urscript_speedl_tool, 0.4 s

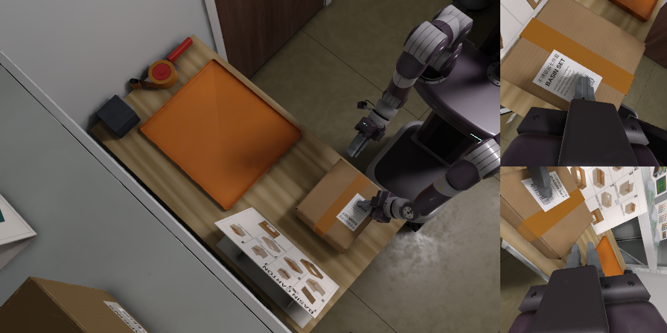R 233 1580 545, -55 58 -60, -62 -77 -17, 15. L 267 1686 388, -60 76 25, 38 -1 92, 0. Base. Camera 2649, -6 95 30, 100 7 0

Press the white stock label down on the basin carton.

speedl(in_tool([0.000, 0.000, 0.000, 0.00, 0.00, 0.00]), a=5) # right
rq_move(136) # right
speedl(in_tool([0.028, -0.021, -0.156, 0.00, -0.01, 0.01]), a=5) # left
rq_move(146) # left
set_base([0.000, 0.000, 0.000])
